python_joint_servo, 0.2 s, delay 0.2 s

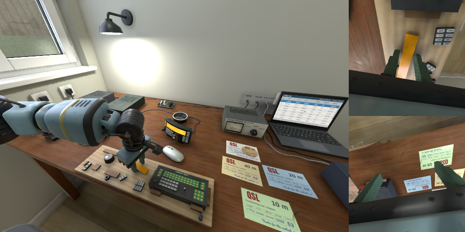R joints 143 68 -81 122 -71 107 -122, 412 -317 193, 0 0 -100, 0 100 0, 110. L joints 138 52 -107 120 -91 84 -35, 466 252 31, 3 10 -99, -98 21 -1, 31. Torso joints 266. Base. Camera 241 28 438, 80 26 -53, 31 -95 0
right.servo_j([2.492, 1.179, -1.416, 2.129, -1.234, 1.868, -2.132])
right.gripper.move(0.110)
left.servo_j([2.405, 0.908, -1.872, 2.092, -1.590, 1.469, -0.608])
left.gripper.move(0.031)
torso.move(0.266)
base.move(0.000, 0.000, 0.000)

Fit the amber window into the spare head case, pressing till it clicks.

left.gripper.move(0.024)
